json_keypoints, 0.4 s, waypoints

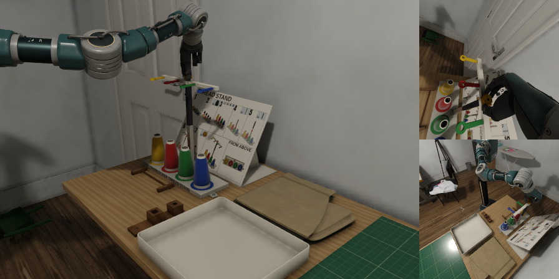R 629 -484 1149, 2 -1 -100, 82 57 1, 21, tips 14 29 124, 24 66 125, 6 66 125, -10 40 64, -21 39 58. Base. Camera -473 -1095 1384, 84 41 -35, 43 -90 -2
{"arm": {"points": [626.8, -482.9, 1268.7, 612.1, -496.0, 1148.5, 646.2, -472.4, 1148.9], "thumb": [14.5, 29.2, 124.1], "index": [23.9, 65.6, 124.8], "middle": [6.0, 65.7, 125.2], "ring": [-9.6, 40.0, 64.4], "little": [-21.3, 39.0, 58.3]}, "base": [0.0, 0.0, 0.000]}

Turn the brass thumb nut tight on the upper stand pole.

{"arm": {"points": [625.0, -482.5, 1270.8, 615.0, -482.0, 1150.5, 640.6, -485.7, 1151.1], "thumb": [16.8, 42.7, 120.2], "index": [23.2, 60.3, 123.5], "middle": [6.2, 58.1, 123.0], "ring": [-9.5, 39.8, 60.6], "little": [-20.4, 39.6, 54.4]}}
